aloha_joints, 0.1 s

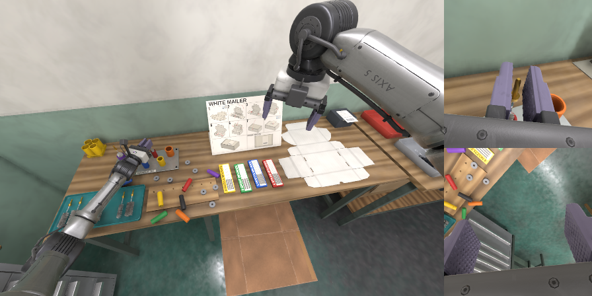R joints 110 5 -87 61 -75 103 -121, 582 19 491, 0 0 -100, 0 -100 0, 94. L joints 4 44 3 75 13 6 -149, 570 607 132, 99 15 0, 15 -99 0, 15. Torso joints 395. Camera 230 33 740, 59 27 -76, 42 -91 0
[0.063, 0.761, 0.045, 1.316, 0.218, 0.103, -2.604, 0.16, 1.913, 0.085, -1.513, 1.071, -1.307, 1.805, -2.114, 1.00, 0.395]

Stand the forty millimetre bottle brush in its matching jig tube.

[0.063, 0.761, 0.045, 1.318, 0.218, 0.102, -2.603, 0.16, 1.913, 0.085, -1.513, 1.071, -1.307, 1.805, -2.114, 1.00, 0.395]
